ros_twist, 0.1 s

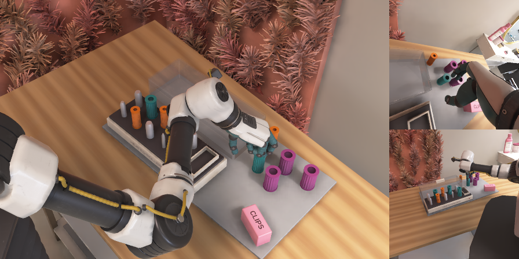R 376 -588 925, 0 0 -100, 8 -100 0, 52, tips 15 13 125, 24 80 125, 6 81 125, -10 40 66, -22 39 59. Base. Camera -393 -491 1875, 66 3 -75, 5 -100 1

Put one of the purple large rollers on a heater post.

twist: {linear: {x: -0.094, y: -0.155, z: -0.032}, angular: {x: 0.00, y: 0.00, z: 0.00}}
gripper: {position: 0.052}
thumb: {thumb_x: 0.000, thumb_y: 0.000, thumb_z: 0.000}
index: {index_x: 0.000, index_y: 0.000, index_z: 0.000}
middle: {middle_x: 0.000, middle_y: 0.000, middle_z: 0.000}
ring: {ring_x: 0.000, ring_y: 0.000, ring_z: 0.000}
little: {little_x: 0.000, little_y: 0.000, little_z: 0.000}
cmd_vel: {linear: {x: 0.000, y: 0.000}, angular: {z: 0.00}}
